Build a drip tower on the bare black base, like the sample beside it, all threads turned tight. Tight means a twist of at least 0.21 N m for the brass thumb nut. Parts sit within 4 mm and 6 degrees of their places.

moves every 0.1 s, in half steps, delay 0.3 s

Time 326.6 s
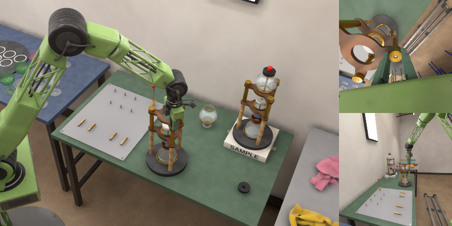C544 R516809546502600499531499405027e423678527

R498500502502582500500
R498500502504582498500
R498500502504582498500
R498500502504582498500
R500500502504582498500
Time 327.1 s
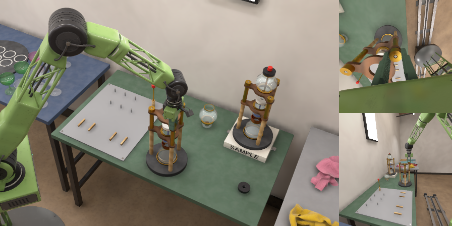C544 R515809546502600498449499414027e423678527

R500500502504582498500
R500500502504582498500
R500500502504582498500
R500500502504582498500
R500500502504582498500
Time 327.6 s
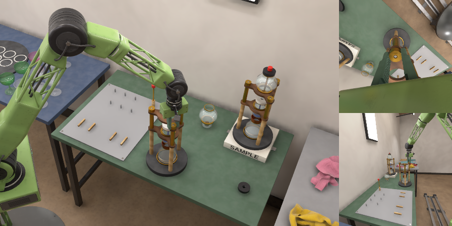C544 R515809545501600498403501474027e423678527

R500500502502582498500
R500498502502582498500
R500498502502582498500
R500498502502582496500
R500498502502580496500
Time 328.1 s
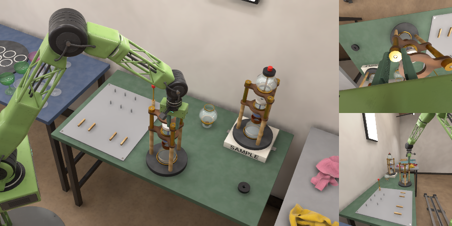C544 R515809546501600499409501541027e423678527

R500498502502556498500
hold
hold
hold
R500498502500500498511
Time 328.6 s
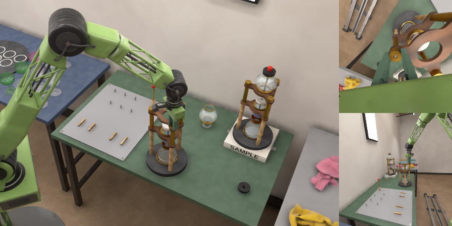C544 R515809546501600499456501590027e423678526

hold
R500498500
hold
R500500500500486500500
R500500500500454500500
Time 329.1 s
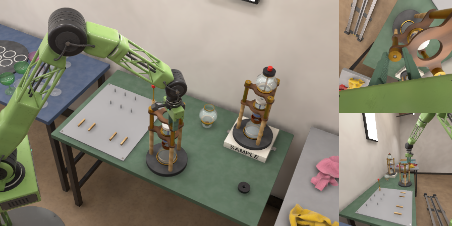C544 R515809546502600499458502591039e423677527

R500500500500428502500
R500500500498418502500
R502500500498416500500
R500500500498418500500
R500500500498418500500
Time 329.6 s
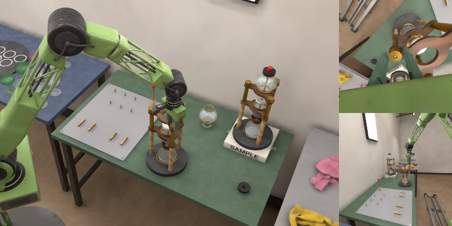C544 R515809546502600500433501574038e423677526

R500500500500416500500
R500500500500416500500
R500500500498418500500
R500500500498418500500
R500500500498416502500
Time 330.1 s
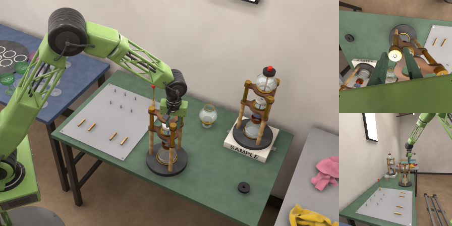C544 R515809546502600500400502506038e423677526

R500500500498416502500
R500500500498418500500
R500500498498418500500
R500500500498416500500
R502502502498416500500
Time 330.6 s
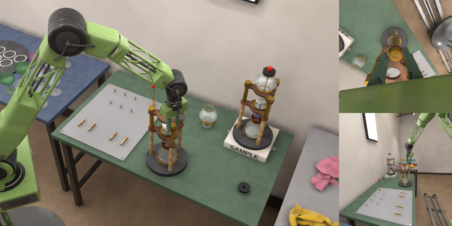C544 R515809546501600499425501434038e423678527

R500498500498418500500
R500500500498418502500
R500500500498416502500
R500500500500416500500
R500500500500418500500
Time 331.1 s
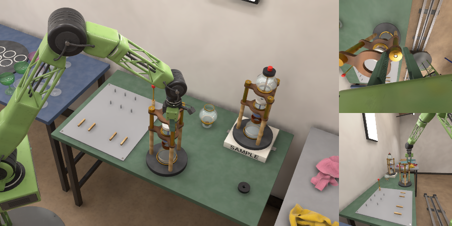C544 R515809546502600499493499400038e422677527

R500500498498418500500
R500500500498416500500
R500500500498416500500
R500500500498426500500
R500502500498456500500
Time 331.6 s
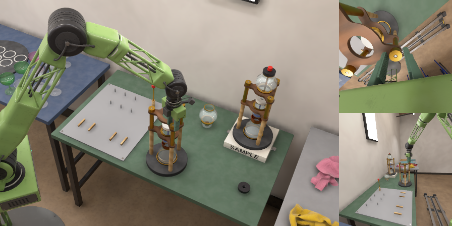C544 R515809546502600500571498429038e422677526

R500500500500484500500
hold
R500500500
R500500500500502500482
hold
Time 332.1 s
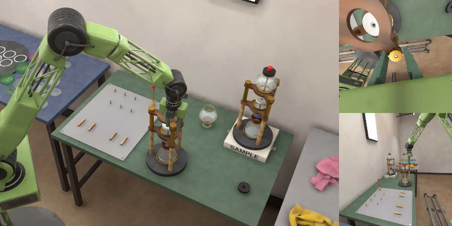C544 R515809546502600500594498466038e423677526

hold
hold
hold
R500500500500520500491
R500500500500552500500
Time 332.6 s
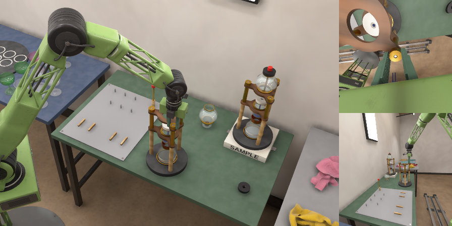C544 R515809546502600500594498465028e423677526

R500500500502574500500
R500500500502580500500
R500500500502580500500
R500500500502580500500
R500500500502580498500
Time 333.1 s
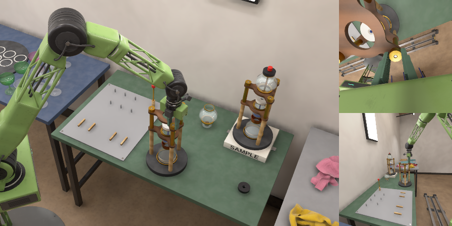C544 R515809546502600499578498437027e423678527

R500500500502580498500
R500500500504580498500
R500500500504580500500
R498500500502582500500
R500500502502582500500
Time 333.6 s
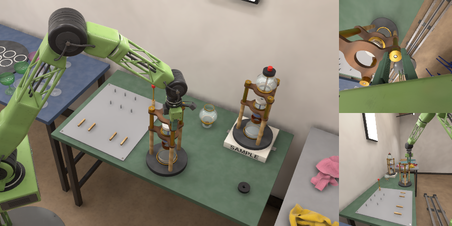C544 R515809546502600499514498401027e423678527

R500500502504580498500
R500500502504580498500
R500500500504580498500
R500500502504580498500
R500500502504580498500
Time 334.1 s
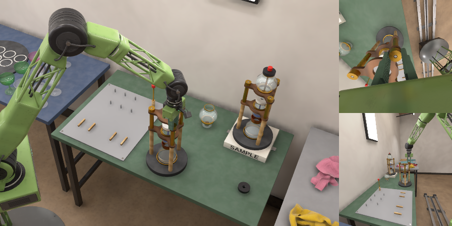C544 R515809546502600499436500423027e423678527

R500500502502580498500
R500500502502580498500
R500500502504580498500
R500500502504580496500
R500500500502560498500
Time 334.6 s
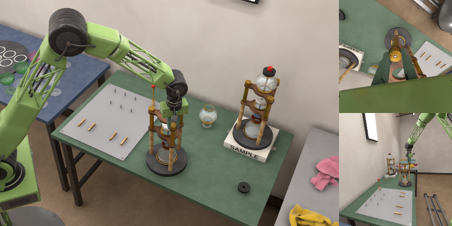C544 R515809546501600499401501487027e423678527

R500500500500528498500
hold
R500500502500504498500
hold
R500500500500502500512
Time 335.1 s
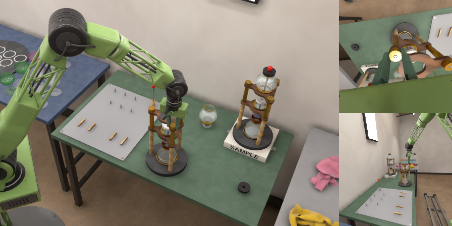C544 R515809546501600499406501534027e423678526

hold
hold
hold
hold
hold
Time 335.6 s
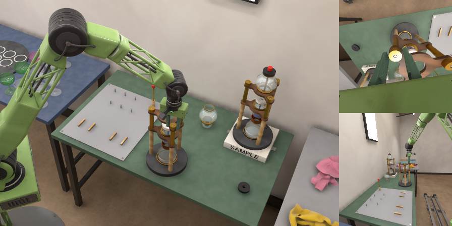C544 R515809546501600499407501535040e423678527

R500478500
R502458502500500498539
R510448506500498498500
R526452513500492500500
R551468523500484502500
R575488534500478502500
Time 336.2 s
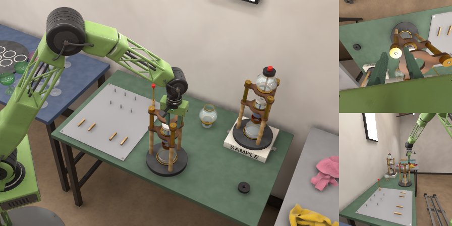C544 R516804546502600499407502536043e421676526

R593502542500472500500
R595504546500470500500
R591512554500468500500
R586526564500468500500
R572536572500466500500
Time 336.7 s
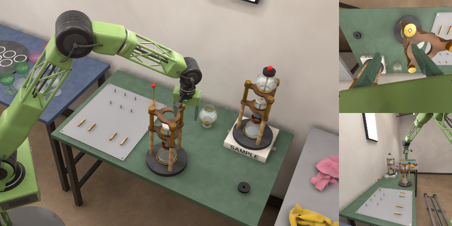C544 R531797553501600500402501520078e429682530

R556546577500466500500
R540558583500468498500
R528564585500470498500
R520564585502470500500
R518568582502470500500
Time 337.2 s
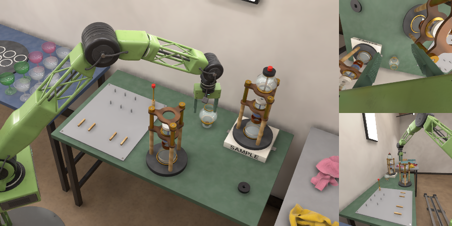C544 R552804570500600500401500490078e448699541

R516568582500470500500
R516566584500470500500
R518568584500472500500
R518568582500472500500
R518568584500470500500
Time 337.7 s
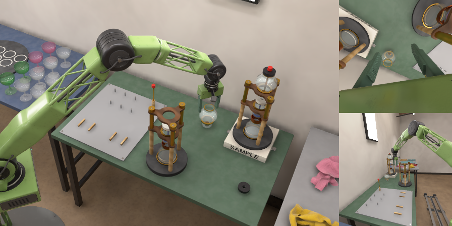C544 R558822593500600500407500462078e458714555

R518566582502470500500
R516564580502472500500
R514560576500474500500
R512548562500478500500
R509534540500486498500
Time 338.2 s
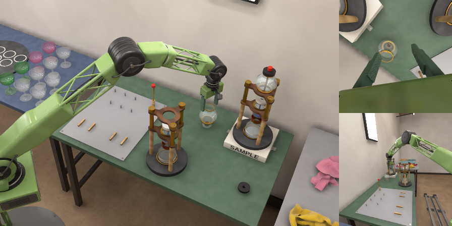C544 R563840615500600500422500438078e466733570

R506516518502494498500
R500506508
R500500500500500500500
hold
R500500500
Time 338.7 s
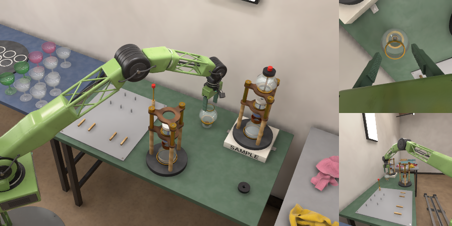C544 R566852629500600500433500426078e470747579

hold
hold
hold
R500518500500500500492
R500534502
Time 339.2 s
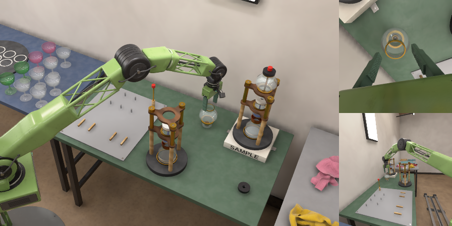C544 R565852629500600500433500426078e470747579

R500538502
R498528500
R498516500
hold
hold
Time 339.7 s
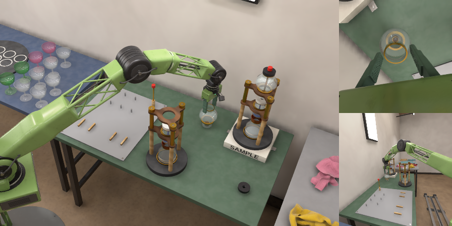C544 R565858630500600500433500426070e471749580

R500500500500500500479
hold
hold
hold
hold
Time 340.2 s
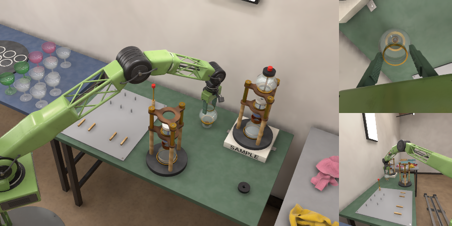C544 R565859630500600500433500426056e471750580

R500498500500500500493
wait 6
R500478500
R498454498
R484428492
R470412485
R455400477
